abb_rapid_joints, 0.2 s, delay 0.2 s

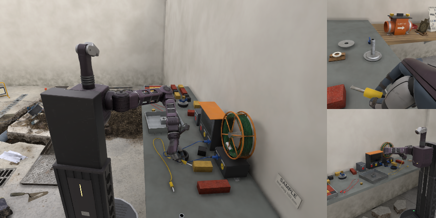R joints 86 36 112 131 112 30 -138, -71 -509 123, -21 -54 -81, -92 39 -3, 5, tips 13 25 104, 13 47 106, 6 38 53, -8 36 47, -18 35 43. Torso joints 695. Base. Camera -858 -493 776, 90 10 -43, 13 -99 4
MoveAbsJ [85.7,36.2,112.0,130.6,112.4,29.6,-137.9], vmax, fine, tool0;
g_MoveTo 5.0;
Set_thumb [13.4,24.6,104.3];
Set_index [13.4,46.9,105.8];
Set_middle [5.6,37.6,52.9];
Set_ring [-8.2,36.2,47.4];
Set_little [-18.2,35.0,43.1];
Set_torso [694.7];
Set_base [0.0,0.0,0.0];

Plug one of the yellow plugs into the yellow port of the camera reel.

MoveAbsJ [73.5,36.8,110.5,118.9,125.2,44.0,-157.0], vmax, fine, tool0;
g_MoveTo 0.0;
Set_thumb [14.4,37.5,100.4];
Set_index [15.3,34.3,100.9];
Set_middle [4.6,37.6,53.0];
Set_ring [-8.3,36.0,47.5];
Set_little [-18.0,35.0,43.0];
Set_torso [693.8];
Set_base [0.0,0.1,0.0];
